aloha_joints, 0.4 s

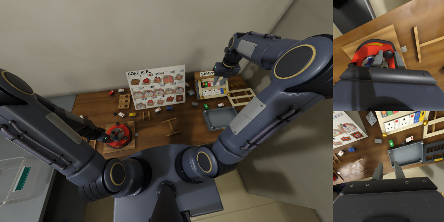R joints -5 17 -25 89 -13 69 -5, 442 -379 1116, 0 0 -100, -17 -99 0, 31. L joints 7 32 -31 131 -8 11 130, 291 343 876, 0 0 -100, 45 89 0, 31. Torso joints 592. Base. Camera 38 -11 1589, 49 -8 -87, -16 -99 0
[0.114, 0.551, -0.533, 2.280, -0.148, 0.185, 2.262, 0.28, -0.092, 0.293, -0.441, 1.559, -0.223, 1.208, -0.085, 0.28, 0.592, 0.000, 0.000, 0.000]

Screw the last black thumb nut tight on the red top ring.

[0.109, 0.554, -0.538, 2.277, -0.131, 0.187, 2.281, 0.10, -0.092, 0.293, -0.441, 1.559, -0.222, 1.208, -0.085, 0.28, 0.592, 0.000, 0.000, 0.000]
